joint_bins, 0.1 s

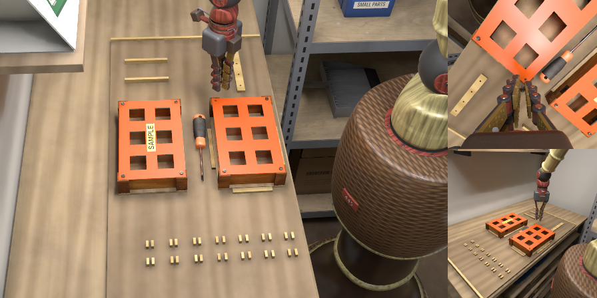R joints 46 9 33 100 -1 38 -157, 377 -368 129, -1 -1 -100, 93 36 -1, 8. Torso joints 296. Base. Camera 978 623 1208, -35 -55 -75, -87 48 5

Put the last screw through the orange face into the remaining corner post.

127 129 128 128 128 128 122 0 128 128 128 128
